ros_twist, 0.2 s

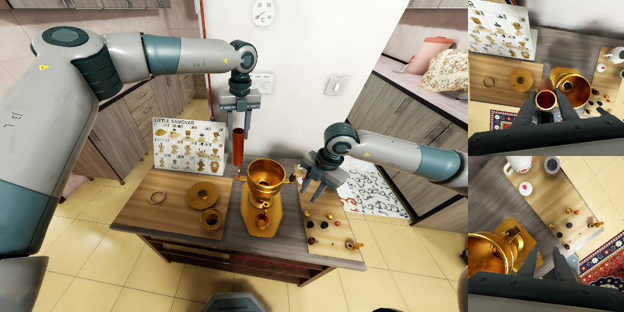R 464 -299 1000, 1 -1 -100, -85 -52 0, 35. L 629 -41 1157, 0 1 -100, 11 -99 -1, 46. Camera 139 -5 1511, 73 -3 -68, -4 -100 0

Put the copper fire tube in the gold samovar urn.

right_twist: {linear: {x: -0.177, y: -0.046, z: -0.153}, angular: {x: 0.01, y: 0.02, z: -0.13}}
right_gripper: {position: 0.039}
left_twist: {linear: {x: -0.088, y: -0.193, z: 0.120}, angular: {x: 0.00, y: 0.00, z: -0.12}}
left_gripper: {position: 0.037}
